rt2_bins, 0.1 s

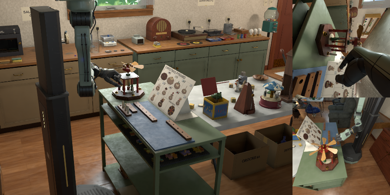R 434 283 966, 59 -56 -59, 72 69 7, 12, tips 19 34 149, 20 78 150, 8 52 89, -13 49 79. Base. Camera -529 -1707 1772, 47 79 -38, 86 -51 1

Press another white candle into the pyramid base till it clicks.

0 122 123 118 128 125 114 229 128 128 128 128 128 128 128 128 128 128 128 128 128 128 128
